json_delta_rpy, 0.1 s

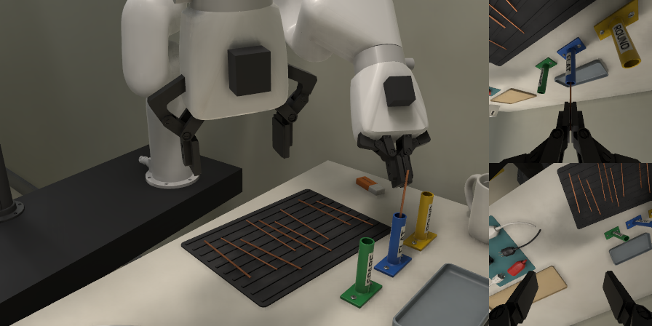R 530 -25 243, -1 7 -100, 56 83 5, 89. L 615 237 149, 46 -46 -76, 70 72 -1, 2. Camera 825 -405 445, -55 73 -41, 80 60 0

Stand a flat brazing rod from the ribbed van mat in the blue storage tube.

{"left": {"position": {"x": 0.6, "y": -0.1, "z": -8.0}, "rotation": {"roll": 0.2, "pitch": 0.1, "yaw": 0.2}, "grip": 0.00}}
